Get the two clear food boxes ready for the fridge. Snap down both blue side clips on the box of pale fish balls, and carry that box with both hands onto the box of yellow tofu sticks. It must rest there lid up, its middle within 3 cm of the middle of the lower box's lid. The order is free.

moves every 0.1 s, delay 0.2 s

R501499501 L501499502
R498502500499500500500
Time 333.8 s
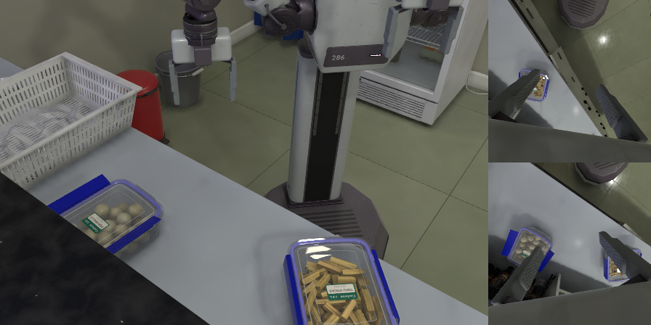C540 R480643466500600500599500511104e476566528 L583614462500600500599500511104e612555531

R492507497498499500500
R482516492496498499500 L501500501
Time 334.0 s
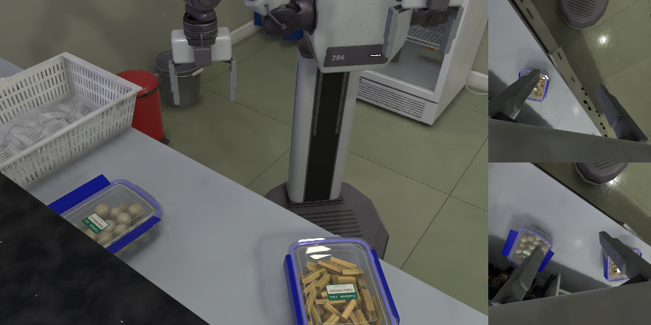C540 R480643466500600500599500511104e476566528 L583614462500600500599500511104e612555531

R472524486495497499500
R465530482495497499500
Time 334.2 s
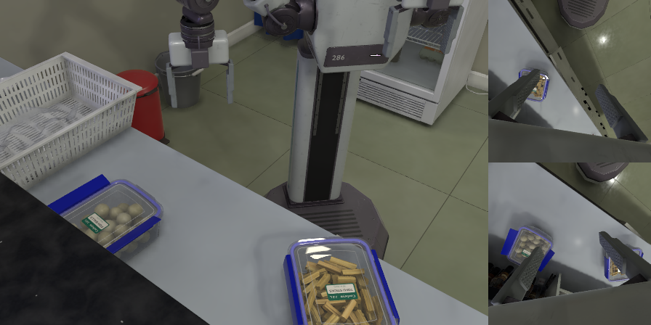C540 R479644465500600499599500512104e474567529 L583614462500600500599500511104e612555531

R461532481495497499500
R461531481495498499500
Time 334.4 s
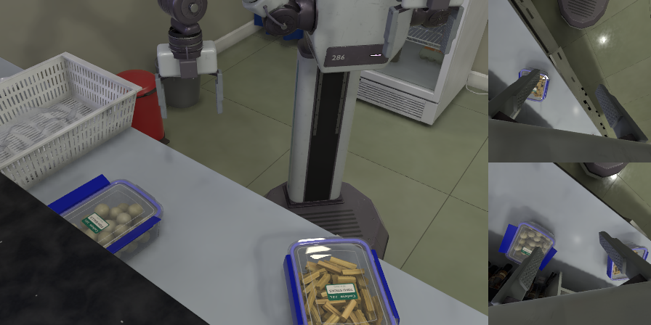C540 R472650461501600495599499514104e470570528 L583614462500600500599500511104e612556531

R462531481494498500500
R462531481494498500500
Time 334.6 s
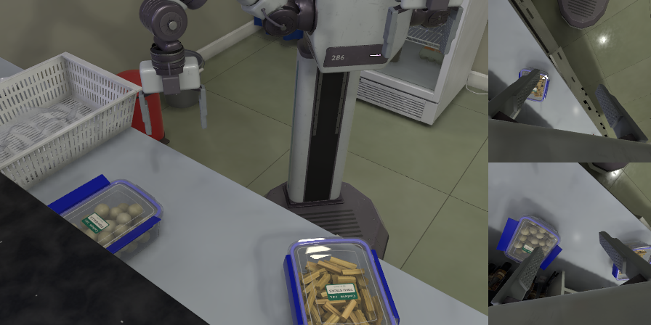C540 R463657457503600492599499516104e466575526 L583615462500600500599500511104e612556531

R461532481495497500500
R461532481495497500500
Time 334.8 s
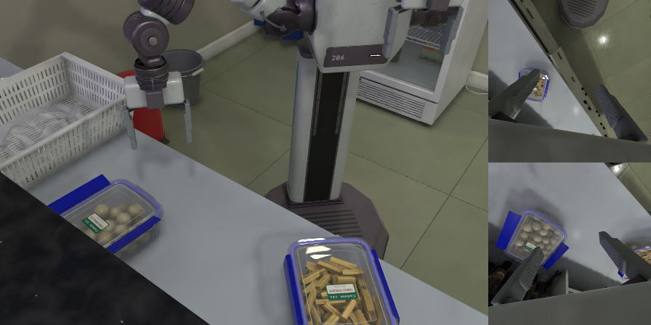C540 R456664453503599488598499518104e463580524 L583614462500600500599500511104e612555531

R463533481494497500500
R464534482493497499500
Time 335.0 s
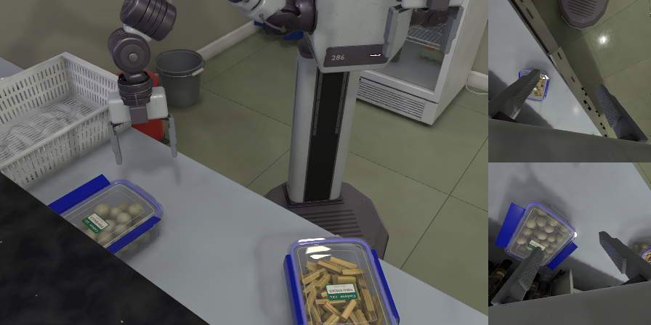C540 R447671449504599486598499520104e460585521 L583614462500600500599500511104e612555531

R466535483493497499500
R474529486493497499500
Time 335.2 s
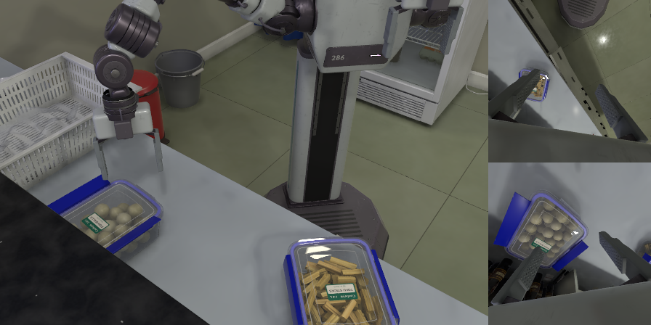C540 R440678445505598482598499522104e458591518 L583615462500600500599500511104e612555531

R483521491494497500500
R492510495495498500500
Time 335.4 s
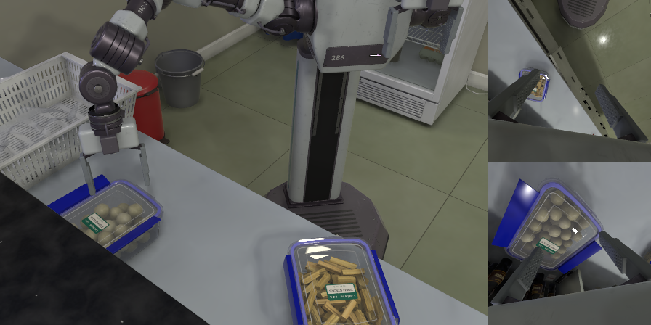C540 R433685442506597478597499524104e456597515 L583614462500600500599500511104e612555531

hold
hold
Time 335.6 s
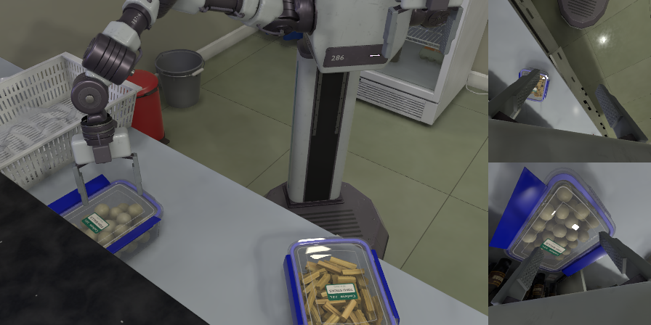C540 R429689440507596475597500526104e455602515 L583615462500600500599500511104e612555531

R502499501
hold
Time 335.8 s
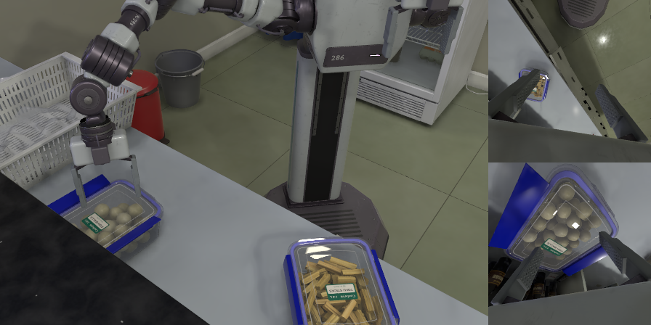C540 R429690440507596473596500526104e454603515 L583614462500600500599500511104e612555531

hold
hold
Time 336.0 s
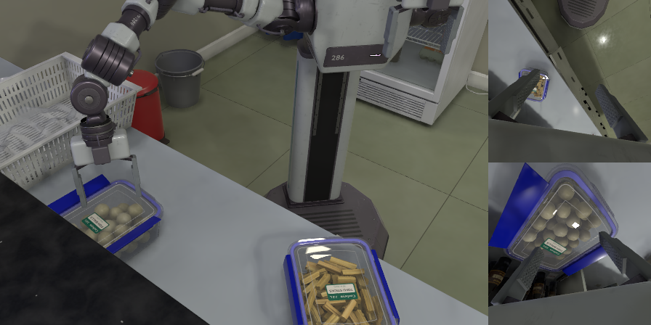C540 R429690440507596473596500526104e454603515 L583614462500600500599500511104e612555531

R502497502
R503497503
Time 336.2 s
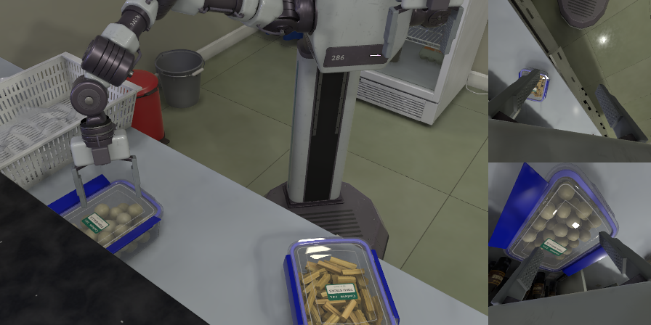C540 R429690440507596473596500526104e454603515 L583614462500600500599500511104e612555531

hold
hold
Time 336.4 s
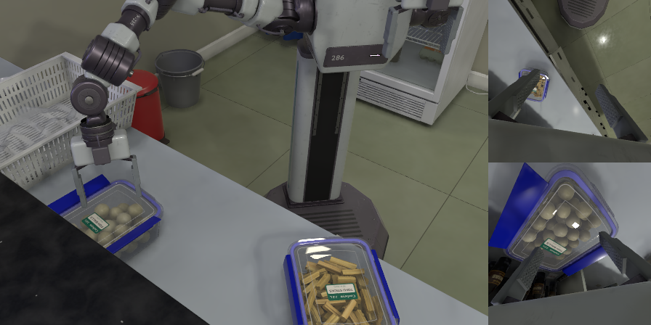C540 R429690440507596473596500526104e454603515 L583614462500600500599500511104e612555531

hold
R502503502 L500500501500499501460
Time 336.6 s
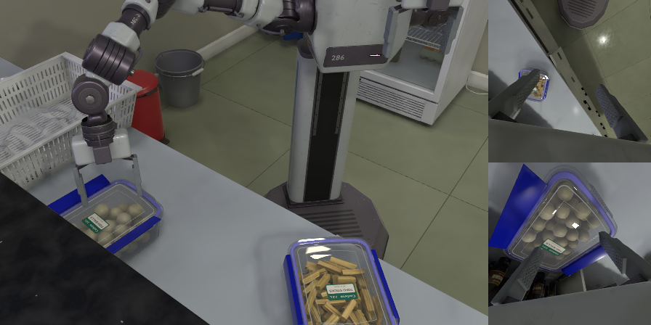C540 R430689440507596473596500526104e454603516 L583614462500600500599500511104e612555531

R504508503 L499501501500499501460
R504512503 L497503500500497502460
R502513502 L495505499500496503460
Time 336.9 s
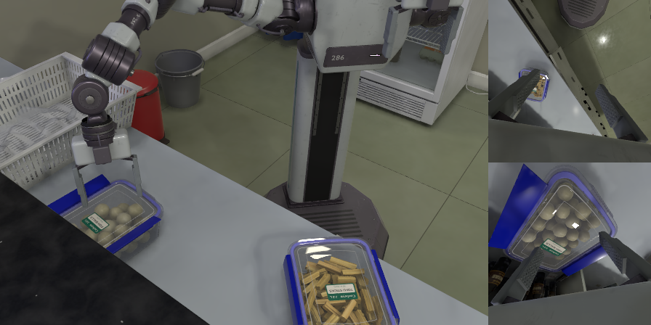C540 R430690440507596473596500526104e454603516 L583614462500600500599500512104e612555531

R501513502 L493508498500494505460
R501511502 L490510497500492506460
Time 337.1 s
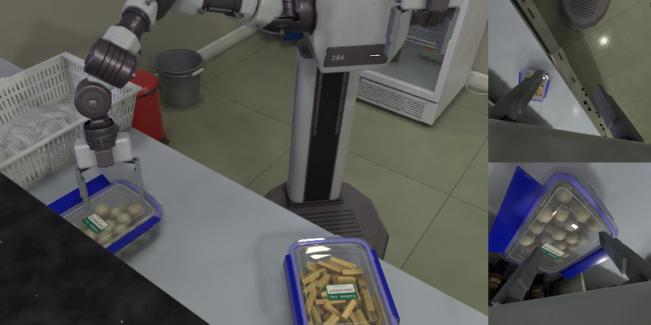C540 R430693441507596473596500526104e453604516 L582615462499600500599501513089e612556530

R506508502500499500500 L486514495500491507460
R512508503500498500500 L483517493500490508460
